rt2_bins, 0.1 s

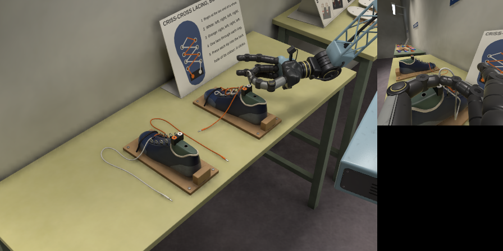R 604 -314 155, 70 71 -2, 71 -70 -2, 0, tips 0 -12 158, 30 95 176, 0 7 161, -30 95 177. Base. Camera 60 969 1087, 41 -66 -63, -86 -52 -2

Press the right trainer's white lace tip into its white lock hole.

0 128 128 128 128 128 128 255 128 128 128 128 128 128 128 128 128 128 128 128 128 128 128
